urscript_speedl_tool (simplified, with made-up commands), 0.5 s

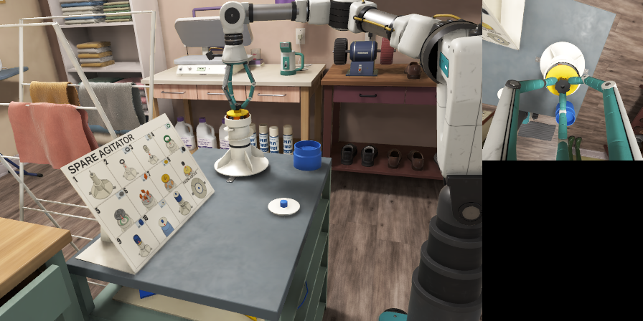R -37 350 1254, -2 100 1, 59 1 81, 25, tips 0 -19 199, 16 10 199, -16 10 199. Base. Camera 586, -3 41 91, 100 7 0

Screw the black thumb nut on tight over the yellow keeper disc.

speedl(in_tool([0.001, 0.000, 0.001, 0.01, 0.00, 2.06]), a=5)
rq_move(240)
set_thumb([0.000, 0.000, 0.000])
set_index([0.000, 0.000, 0.000])
set_middle([-0.001, -0.002, -0.002])
set_base([0.000, 0.000, 0.000])
